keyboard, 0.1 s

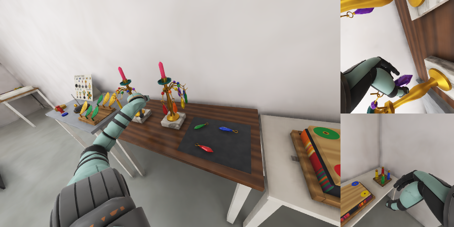R 473 31 -224, 13 82 55, 98 0 -22, 36, tips 12 15 105, 18 63 106, 4 64 106. L -262 338 656, -65 46 60, -68 -1 -73, 23, tips 13 -14 105, 13 -64 106, 5 -36 62. Base. Head 52 27. Camera 512, -12 58 81, 98 20 0

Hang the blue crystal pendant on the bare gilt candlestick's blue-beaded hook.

L> d3 f5 s11 k1 q1 z10 thumb 0 1 0 index 0 -1 0
